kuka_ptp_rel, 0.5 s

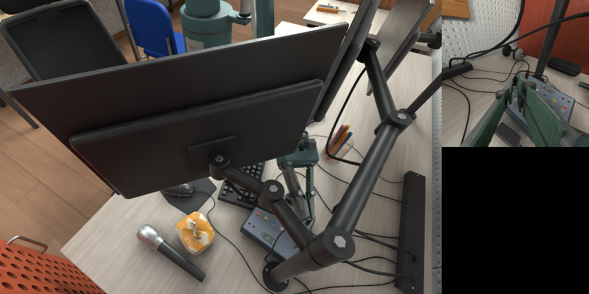R joints -53 60 156 -42 26 -139, 766 833 838, 78 54 -33, 59 -81 7, 10. Torso joints 189. Camera 1073 735 1424, -52 -31 -80, -51 86 0

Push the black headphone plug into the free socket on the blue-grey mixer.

PTP_REL {A1 0.09, A2 -0.98, A3 -2.05, A4 5.52, A5 3.50, A6 -0.76}
GRIP(0.0)
